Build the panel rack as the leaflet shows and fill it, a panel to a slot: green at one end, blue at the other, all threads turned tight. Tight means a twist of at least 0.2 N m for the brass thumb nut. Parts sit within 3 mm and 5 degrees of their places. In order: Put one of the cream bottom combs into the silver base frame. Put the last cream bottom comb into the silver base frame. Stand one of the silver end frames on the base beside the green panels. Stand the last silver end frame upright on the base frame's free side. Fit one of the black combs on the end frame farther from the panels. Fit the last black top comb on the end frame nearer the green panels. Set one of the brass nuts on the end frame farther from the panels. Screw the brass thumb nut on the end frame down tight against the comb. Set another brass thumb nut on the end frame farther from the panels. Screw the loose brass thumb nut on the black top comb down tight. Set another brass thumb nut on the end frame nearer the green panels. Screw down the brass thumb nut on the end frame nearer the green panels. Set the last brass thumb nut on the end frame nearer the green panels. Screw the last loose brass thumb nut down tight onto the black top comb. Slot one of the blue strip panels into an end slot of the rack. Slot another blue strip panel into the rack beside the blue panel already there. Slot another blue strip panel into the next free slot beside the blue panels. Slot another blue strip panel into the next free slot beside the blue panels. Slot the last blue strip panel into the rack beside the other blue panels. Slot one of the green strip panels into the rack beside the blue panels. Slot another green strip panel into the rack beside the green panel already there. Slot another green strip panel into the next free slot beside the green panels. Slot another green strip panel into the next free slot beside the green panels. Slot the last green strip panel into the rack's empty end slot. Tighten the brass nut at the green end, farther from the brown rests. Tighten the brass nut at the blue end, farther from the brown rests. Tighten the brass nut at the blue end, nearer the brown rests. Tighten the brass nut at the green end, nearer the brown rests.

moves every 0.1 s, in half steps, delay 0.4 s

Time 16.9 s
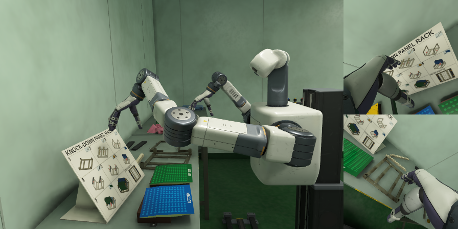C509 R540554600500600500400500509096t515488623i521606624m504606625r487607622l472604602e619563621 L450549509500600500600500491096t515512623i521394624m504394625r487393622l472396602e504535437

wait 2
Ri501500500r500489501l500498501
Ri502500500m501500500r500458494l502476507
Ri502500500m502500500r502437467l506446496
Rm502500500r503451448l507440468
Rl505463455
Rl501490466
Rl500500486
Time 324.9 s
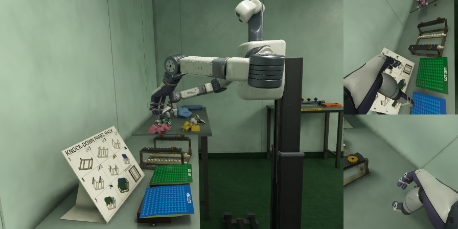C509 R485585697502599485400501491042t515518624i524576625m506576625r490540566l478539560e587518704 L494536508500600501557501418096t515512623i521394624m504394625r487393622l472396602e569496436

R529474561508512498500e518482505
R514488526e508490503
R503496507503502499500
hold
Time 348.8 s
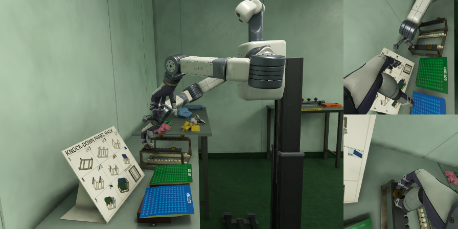C509 R464591579500600498433501574017t513529624i523563624m505560624r490543556l478542551e531526627 L494536508500600500557500418096t515512623i521394624m504394625r487393622l472396602e569497436

Rt506520494m500495498
R496500502501498498500t503510498i499496499m500497499
R496500502500492500500t500501500i501500500m500499500
R495498504500464500500t500498500i501502500m500502500e495494543
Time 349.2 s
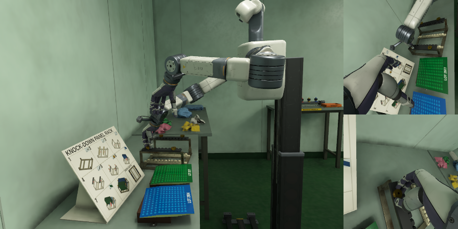C509 R465591579500600499445500584017t513530624i524563625m505560625r490543556l478542551e531526621 L494536508500600500557500418096t515512623i521394624m504394625r487393622l472396602e569497436

R495498504500422500500t500497500i500504500m500505500
R498498503501392498500t501495499i500507500m500509500r500499502l500499501
R501498503501378498500i499504500m501509500r500499504l500500503e504480619
R502498501500376500500t502498500m501505500l500499503
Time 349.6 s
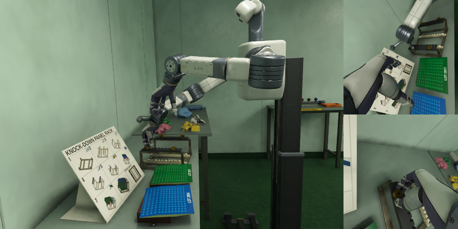C509 R465591579500600499444500583019t513528624i524564625m505560625r490543556l478542551e531526622 L494536508500600501557500418096t515512623i521394624m504394625r487393622l472396602e569497436

R502498501500376500500i499501501r500499506l501497504e506462594
R502498501500382500500l501498504
R499498502500398500500r500499505l501499503
R497500501499414502500r500500502
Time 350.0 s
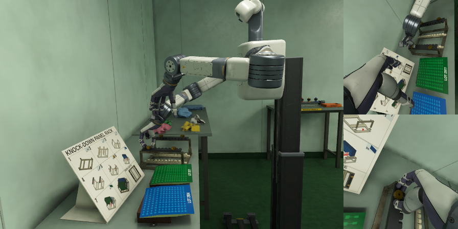C509 R464591580501600500405501532031t514523624i524570625m506569625r490542558l478541552e531524641 L494536508500600501557500418096t515512623i521394624m504394625r487393622l472396602e569496436

R496498502499426502500r500500502l500500502
R496498502499434502500
R497498501499440502500
R498500499498438499500
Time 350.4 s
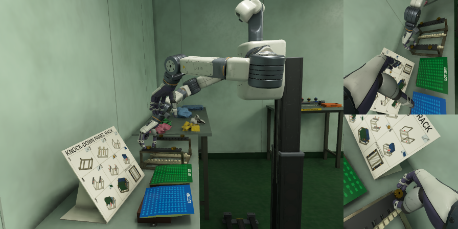C509 R465591580501600501410501456033t515522624i523571626m506571625r490540564l479539557e532517655 L494536508500600500557500418096t515512623i521394624m504394625r487393622l472396602e569496436

R500502500500432500500
R501502498500426500500
R501502498500422500500
R499502497500420500500
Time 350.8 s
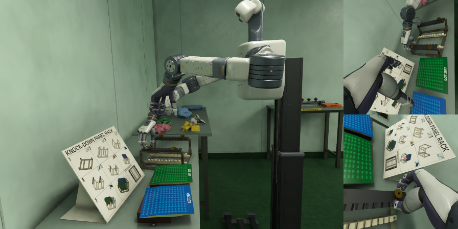C509 R464590580500600501441500420033t515522624i523571626m506571625r490540566l478539559e531514655 L494536508500600500557500418096t515512623i521394624m504394625r487393622l472396602e569496436

R501502498500434500500
R501500498500462500500
hold
hold
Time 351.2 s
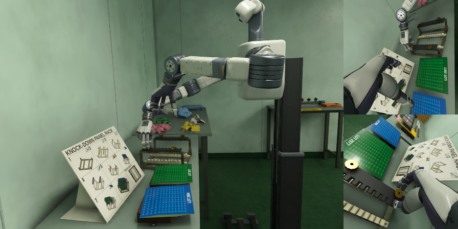C509 R464591580500600501485501401033t515522624i523571626m506571625r490540566l478539559e530519646 L494536508500600500557500418096t515512623i521394624m504394625r487393622l472396602e569496436

hold
hold
hold
Rt500505500i500494499m500496500
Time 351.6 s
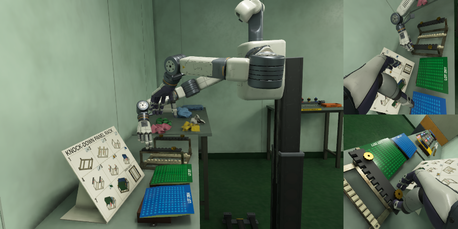C509 R464591579500600500516500401033t515522624i523571626m506571625r490540566l478539559e528519632 L494536507500600501557500418096t515512623i521394624m504394625r487393622l472396602e569496436

R500498500499500502500
Ri500495500m500496500
R501500503500504500500t500504500i500497500m500496500
R499502502500526500500t500502500i500499500m500499500e504500544
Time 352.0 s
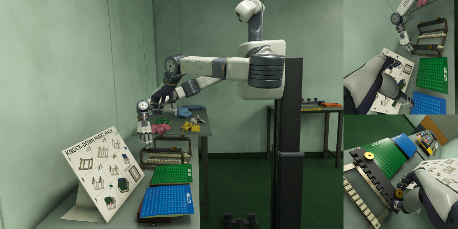C509 R464591580500600500516500401033t515522624i523571626m506571625r490540566l478539559e528519632 L494536508500600500557500418096t515512623i521394624m504394625r487393622l472396602e569496436

R500502500500552500500t502515496i499493498m500494498r500500498l501500499
R502500501500572500500t504531487i498485495m499487494r500500497l501500497
R502500501498578499500t506541479i497478491m499481491
R500498500497576501500t506538480r500500497l501500497
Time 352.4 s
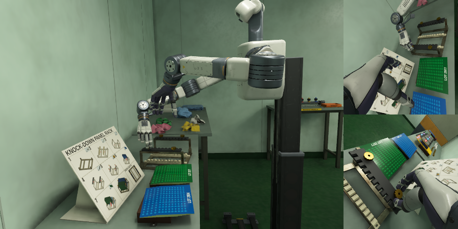C509 R464591580500600500515500401023t515527624i523565625m506566625r490540566l478539559e528519634 L494536508500600500557500418096t515512623i521394624m504394625r487393622l472396602e569496436

R501498498499570502500t506538481i496476491m499480491r500500497
R498498499500564500500t506535483i496478492m499481492l501501498e501476527
R498498499498560499500t505532486i497481494m499484493r500500497l500500498
R497500501498562499500t504527489i499485495m500488495l500500498
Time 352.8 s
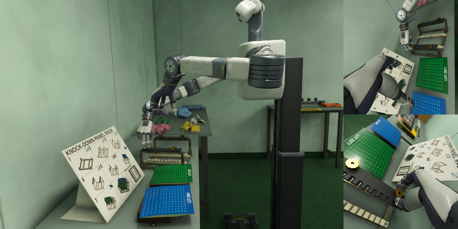C509 R464591580500600501472501404017t514532623i524565625m506564624r490540564l479539557e531518649 L494536508500600500557500418096t515512623i521394624m504394625r487393622l472396602e569496436

R500500500500564500500t503520493i499488496m500491497r500501497l500500498e506516499
R498500499501578498500t502515496i499491497m501494498r500501497l500501498
R497500501500592500500t502511497i499493498m501496498
R497500501502604501500t502510497i499494498r500501498l500501499
